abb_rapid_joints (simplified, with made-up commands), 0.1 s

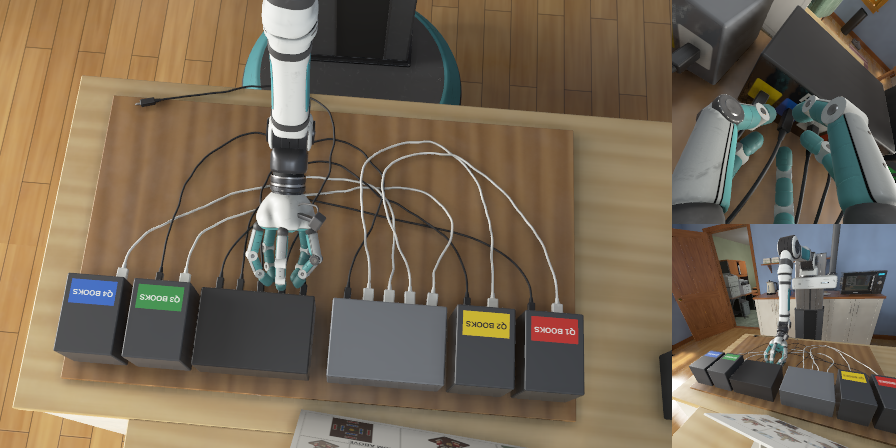R joints 10 75 95 -12 -51 111, 731 -83 60, 87 0 -49, -15 -95 -27, 38, tips 0 -27 146, 26 -9 147, 16 20 146, -17 23 147, -29 -10 147. Torso joints 852. Base. Camera 1074 31 1412, -31 -2 -95, -7 100 0
MoveAbsJ [10.4,74.9,95.1,-11.7,-50.8,110.6], v10, fine, tool0;
g_MoveTo 38.1;
Set_thumb [0.0,-26.8,146.0];
Set_index [26.1,-8.6,146.8];
Set_middle [15.6,20.3,146.2];
Set_ring [-16.8,23.4,146.9];
Set_little [-29.2,-10.0,146.8];
Set_torso [851.9];
Set_base [0.0,0.0,0.0];

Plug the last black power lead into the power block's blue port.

MoveAbsJ [10.6,73.8,97.8,-11.7,-52.3,110.2], v150, fine, tool0;
g_MoveTo 39.9;
Set_thumb [0.0,-28.4,146.4];
Set_index [26.9,-8.8,146.4];
Set_middle [16.3,22.8,146.6];
Set_ring [-16.0,22.6,146.9];
Set_little [-30.8,-10.6,146.9];
Set_base [-0.1,0.0,0.0];
